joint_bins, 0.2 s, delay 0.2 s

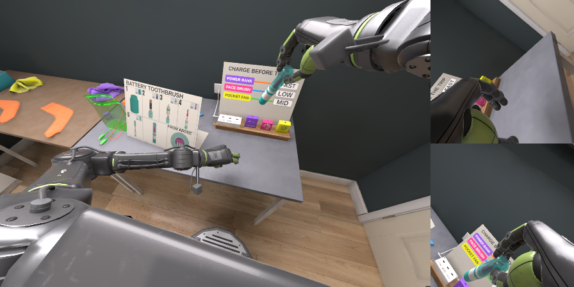R joints 91 36 -52 126 57 -86 51, 451 -49 463, 45 20 -87, 75 45 49, 17, tips 15 30 124, 24 60 125, 6 62 125, -10 43 56, -22 42 51. L joints 40 51 -74 123 19 -31 19, 411 51 82, 41 -20 -89, -38 85 -36, 50, tips 15 -14 124, 23 -79 126, 7 -79 125, -10 -40 66, -21 -39 60. Torso joints 455. Base. Camera 95 17 617, 59 17 -79, 27 -96 0

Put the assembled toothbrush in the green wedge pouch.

128 128 128 128 128 128 128 5 128 128 128 128 128 128 128 128 128 128 128 128 128 128 128 128 128 128 128 128 128 128 133 128 128 128 128 128 128 128 128 128 128 128 128 128 128 128 128 127 158 128
